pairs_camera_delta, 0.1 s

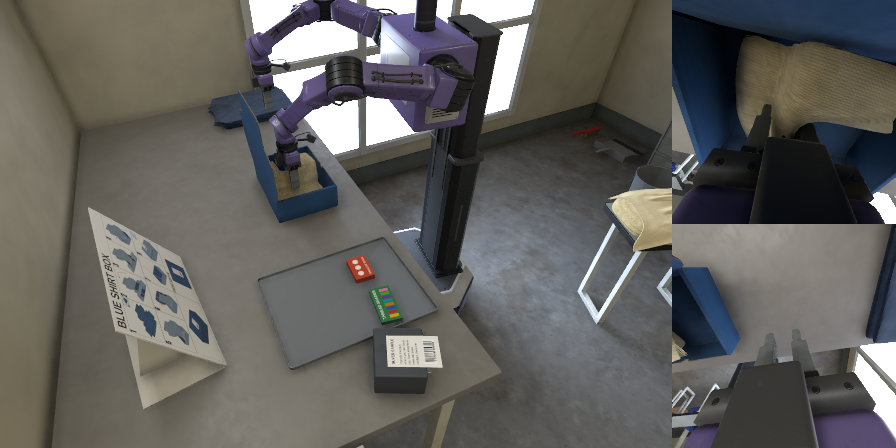R -253 -446 1569, 5 75 66, -39 -60 70, 24. L -144 -143 1426, 8 79 60, -38 -53 75, 36. Base. Camera 894, -5 -75 -66

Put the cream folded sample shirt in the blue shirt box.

R: position x=+0 y=+0 z=-1 rotation rx=+0.1 ry=+0.0 rz=+0.0 | L: position x=+4 y=+10 z=+3 rotation rx=+24.6 ry=-7.6 rz=+6.9 grip=-10 | base forward=+0 left=+0 turn_left=+0.0
